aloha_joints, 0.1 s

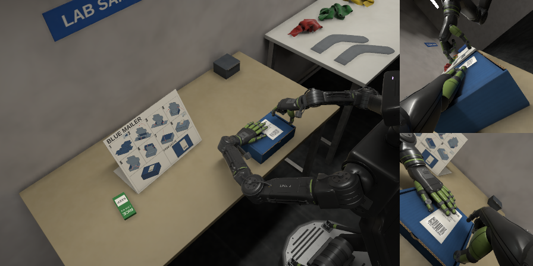R joints 53 32 -58 113 30 -84 52, 508 -81 966, 10 3 -99, 97 20 10, 51, tips 15 2 124, 15 92 126, 7 43 74, -10 40 66, -22 38 59. L joints 59 27 -69 55 127 -60 -87, 551 67 870, 3 -41 -91, -3 91 -41, 30, tips 56 -104 75, 27 -143 97, 5 -154 102, -17 -145 97, -40 -123 85. Torso joints 456. Base. Camera -123 899 2186, 52 -40 -76, -66 -74 -7
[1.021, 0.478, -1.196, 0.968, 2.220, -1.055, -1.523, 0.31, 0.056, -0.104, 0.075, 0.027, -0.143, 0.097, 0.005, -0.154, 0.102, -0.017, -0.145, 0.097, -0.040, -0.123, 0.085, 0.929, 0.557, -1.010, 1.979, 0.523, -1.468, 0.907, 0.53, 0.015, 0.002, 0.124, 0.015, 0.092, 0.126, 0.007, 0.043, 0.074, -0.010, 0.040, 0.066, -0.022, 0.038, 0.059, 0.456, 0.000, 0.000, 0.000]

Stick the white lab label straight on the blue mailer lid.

[1.037, 0.466, -1.244, 0.954, 2.168, -1.046, -1.482, 0.15, 0.056, -0.104, 0.075, 0.025, -0.133, 0.107, 0.004, -0.141, 0.114, -0.015, -0.138, 0.106, -0.040, -0.123, 0.085, 0.941, 0.552, -1.006, 1.943, 0.553, -1.467, 0.882, 0.53, 0.015, 0.002, 0.124, 0.015, 0.092, 0.125, 0.007, 0.043, 0.074, -0.010, 0.040, 0.066, -0.021, 0.039, 0.059, 0.456, 0.000, 0.000, 0.000]
